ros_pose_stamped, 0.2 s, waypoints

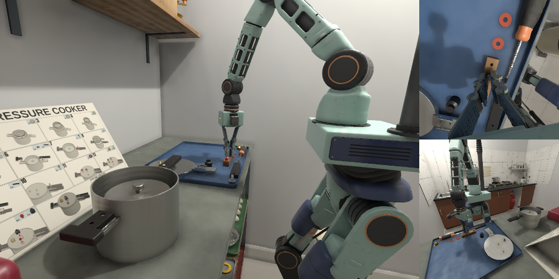R 387 -203 848, 0 0 -100, -87 -50 0, 8. Base. Camera 235 719 1124, 25 -94 -23, -97 -26 2
pose: {position: {x: 0.3870, y: -0.2032, z: 0.8478}, orientation: {x: 0.866, y: -0.501, z: 0.002, w: 0.000}}
gripper: {position: 0.0082}
base: {forward: 0.0000, left: 0.0000, turn_left: 0.000}

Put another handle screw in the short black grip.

pose: {position: {x: 0.3871, y: -0.2030, z: 0.8455}, orientation: {x: 0.866, y: -0.501, z: 0.002, w: 0.000}}
gripper: {position: 0.0055}
